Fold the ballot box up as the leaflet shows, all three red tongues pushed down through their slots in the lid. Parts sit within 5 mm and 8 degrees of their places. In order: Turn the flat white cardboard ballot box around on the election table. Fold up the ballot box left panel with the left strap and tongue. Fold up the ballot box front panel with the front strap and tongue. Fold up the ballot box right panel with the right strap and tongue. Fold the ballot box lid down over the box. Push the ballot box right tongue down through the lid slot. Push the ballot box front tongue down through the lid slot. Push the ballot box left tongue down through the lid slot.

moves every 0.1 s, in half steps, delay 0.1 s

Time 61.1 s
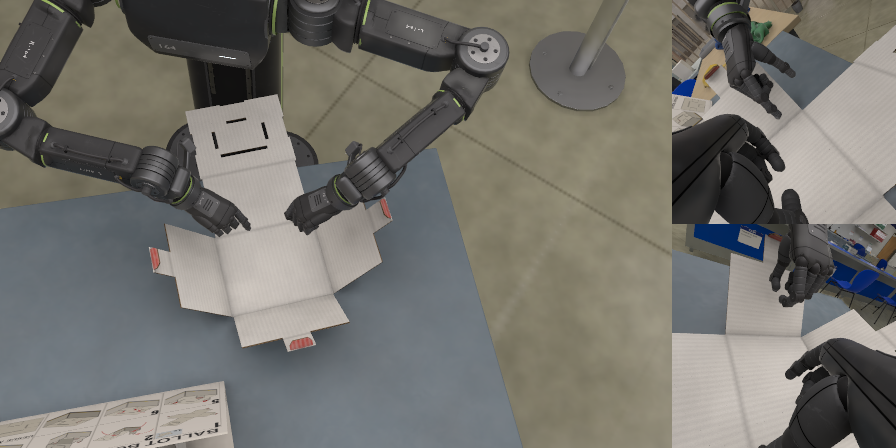C563 R468845432518595525586496450052t513496604i513583605m505537562r492534555l482533550e367808459 L508845429500600503598500519011t514478590i515445591m505464562r492466555l482467550e583788480

R416500599541510476500 L461586589l501500500
R418514603541510476500 L469582589
R424530603539510477500 L479572569t500501500i500499500
R428544603539510477500e426522611 L488560542
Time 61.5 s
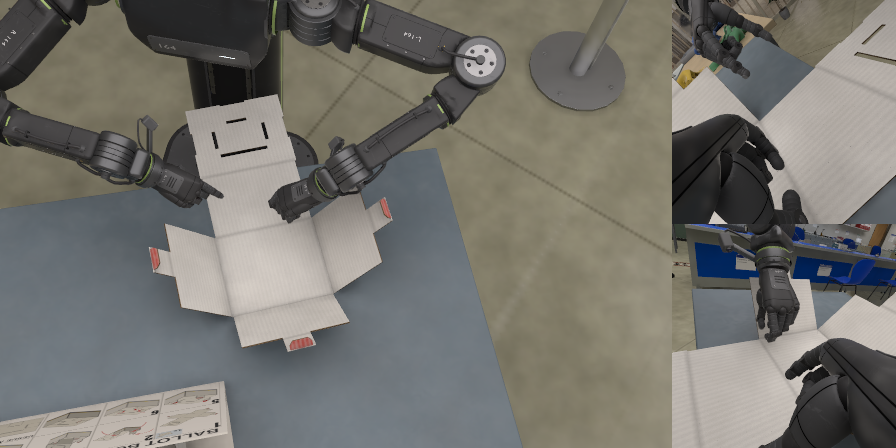C563 R457845447531586541583496444052t513496604i513583605m505537562r492534555l482533550e355812471 L502858441500600505599499516012t514478591i514443591m505464563r492466556l482467550e583790480

R432554601537510477500 L495548518
R434558602537510477500 L498538506
R434560602537510477500 L498526502e493504482
R438558598535510477500 L500518502e495500486
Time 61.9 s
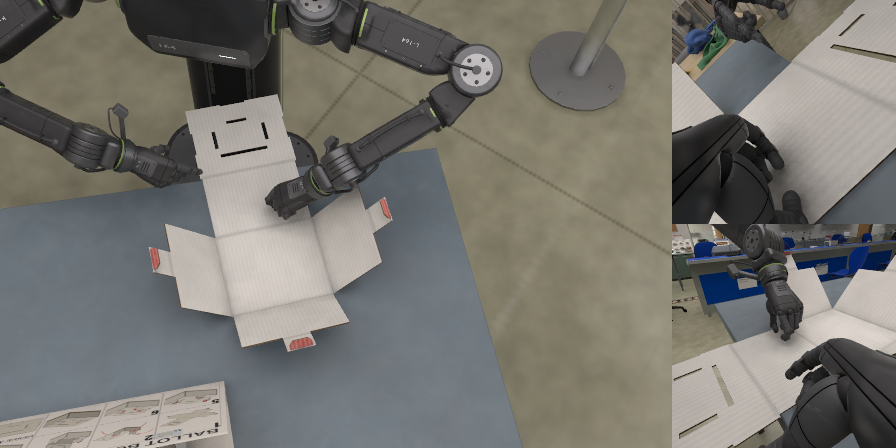C563 R445852464545570555579498439052t513496604i513583605m505537562r492534555l482533550e343815490 L501867446499600505599500516013t514479590i514443591m505464563r492466556l482467550e583792478

R457542568525508485500 L500518502
R477522535 Lt500501502i499499502
L502516502502500500500t500499501i500501501m500500499r500500499
R498502502 Lt501495500i501504500m500500498r500500498l500500498
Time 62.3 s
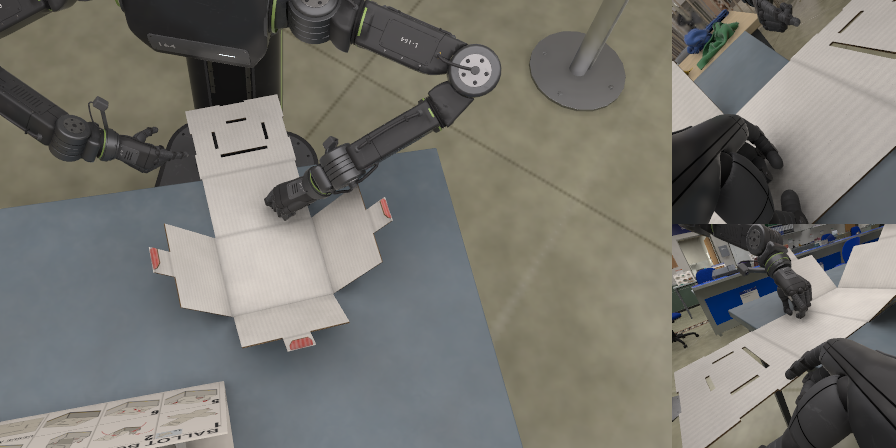C563 R438859477554556562575500434052t513496604i513583605m505537562r492534555l482533550e338816505 L501868446499600504599500516012t514478589i514443590m505464563r492466556l482467550e582791477

Lt501491499i501508499m500500497r500500497
L500516502t501491499i501508499m500500497l501500498
R508520508 Lt501494500m500500497r500500498l501500498
R521556525 Lt501500502i500501502m500500497r500500498
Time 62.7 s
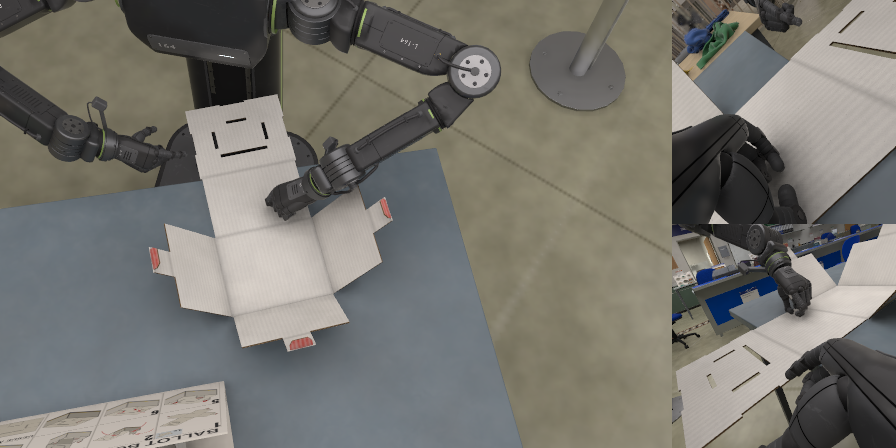C563 R437860478554556563576500435052t513496604i513583605m505537562r492534555l482533550e338816505 L500868446499600505599500516003t514471587i515448588m505464559r492466553l483467548e582791477

R531576539 Lt500503503i499498503r500500498l500500498
R536570545 Lt500504503i499497503m500500497r500500498l500500498
R534550541500500500500 Lt500505503i499496503l500499499
R529532533 Lt500506504m500499500r500499499
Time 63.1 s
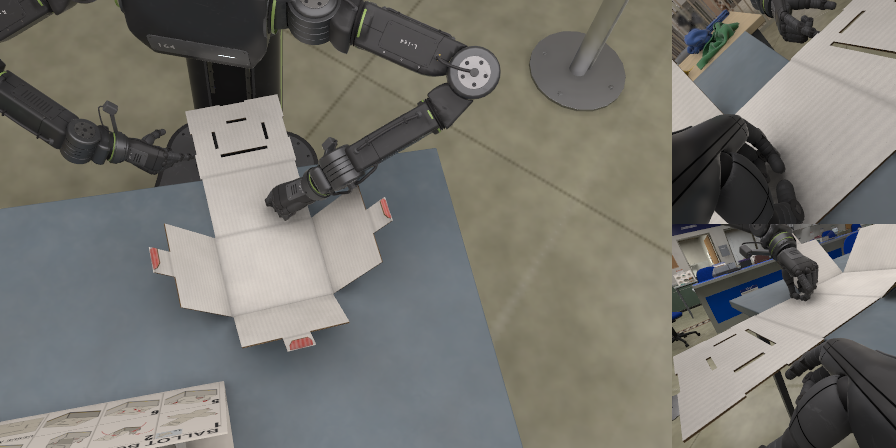C563 R442871483554556563576500435052t513496604i513583605m505537562r492534555l482533550e341823506 L500868446499600505599500516002t514471586i516449587m505463556r492466551l483467545e582791477

R521512523 Li499495504m500500502r499499500l500499501
R509488516 Lt500507504m500500503r500499501
R504464508500498500500 Lm500500503r500500502l500500502
R500442500e486470489 Lr500500502
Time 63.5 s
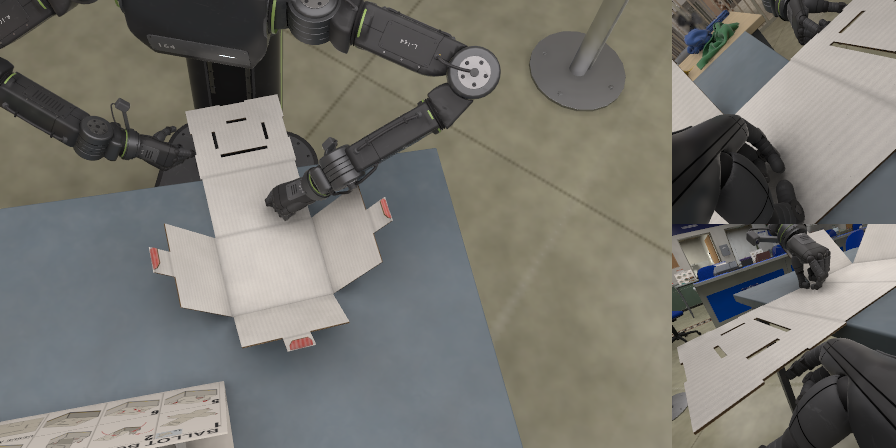C563 R445873487554556563576500435052t513496604i513583605m505537562r492534555l482533550e342824506 L500868446499600505599500516002t514471586i516449587m505463557r492466551l482466546e582791477

R504430490500496498500 Li499494504m500500502r500500502l500501502
R507420476500494498500
R512422460502494498500 Lr500500501
R516428445502494498500i502504500 Lt500507504m500500501l500500501
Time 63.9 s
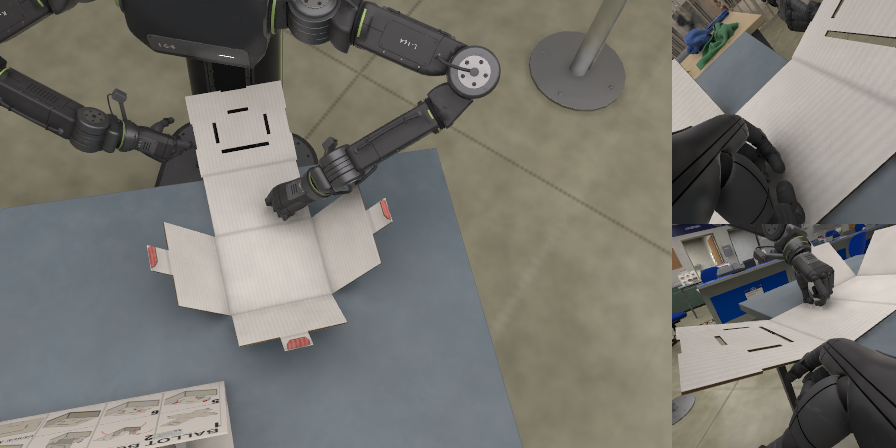C563 R445861485553555564577500436050t513496604i511580605m505537562r492534555l482533550e340819502 L500868447499600505599500516003t514471586i516449587m505463560r492466553l482467548e582791477

R518442441502494498500 Lr500500501
R516456445i503505499 Lm500500501
R509486474i503505499
R499522516i503507498
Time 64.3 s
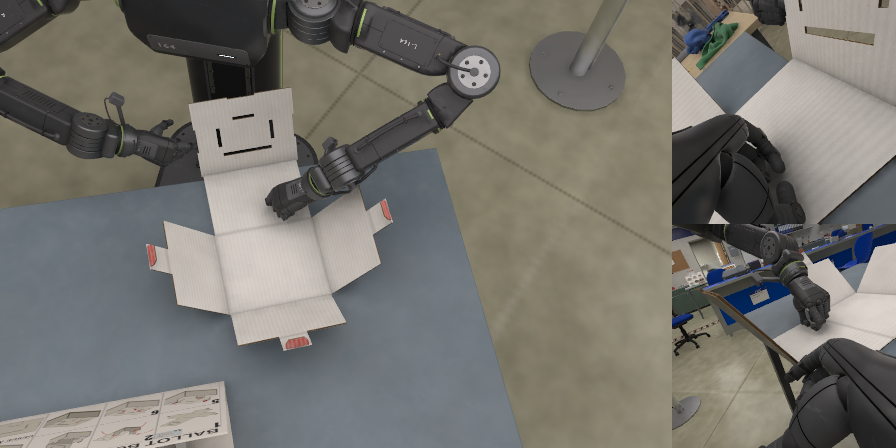C563 R447852476551554567579501439050t513496604i512579606m505537562r492534555l482533550e342818495 L500868447499600505599500516003t514472586i516449587m505464561r492466554l482467549e582791477

R492558540
R493582538i501506498 L504512500
R495578524i500505499
R500550510i499504499
